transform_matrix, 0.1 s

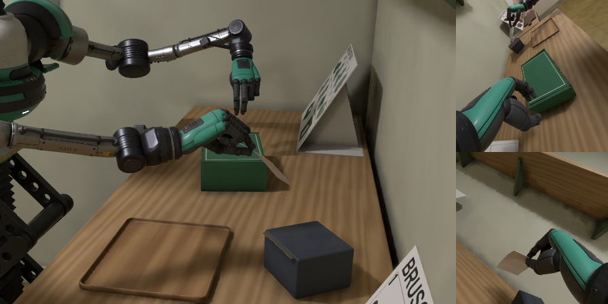R 650 -209 199, 77 35 -53, 48 23 85, 0, tips 15 40 124, 17 52 125, 6 44 67, -10 41 59, -22 41 54. L 560 317 139, 1 -3 -100, -27 96 -3, 36, tips 15 -21 124, 24 -72 126, 6 -72 125, -10 -40 66, -21 -39 60. Base. Camera 768 -1230 533, -14 94 -32, 99 16 2
right matrix: -0.415 0.477 0.775 0.650 0.910 0.226 0.349 -0.209 -0.008 0.849 -0.528 0.199; gripper: 0.000; thumb: 0.015 0.040 0.124; index: 0.017 0.052 0.125; middle: 0.006 0.044 0.067; ring: -0.010 0.041 0.059; little: -0.022 0.041 0.054
left matrix: -0.962 -0.274 0.009 0.560 -0.274 0.961 -0.030 0.317 0.000 -0.031 -1.000 0.139; gripper: 0.036; thumb: 0.015 -0.021 0.124; index: 0.024 -0.072 0.126; middle: 0.006 -0.072 0.125; ring: -0.010 -0.040 0.066; little: -0.021 -0.039 0.060
base: 0.000 0.000 0.000

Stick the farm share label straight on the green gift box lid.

right matrix: -0.375 0.487 0.789 0.639 0.927 0.205 0.315 -0.153 -0.008 0.849 -0.528 0.196; thumb: 0.015 0.044 0.122; index: 0.018 0.047 0.124; ring: -0.010 0.041 0.060; little: -0.021 0.040 0.054
left gripper: 0.037; index: 0.024 -0.072 0.125; middle: 0.006 -0.073 0.125
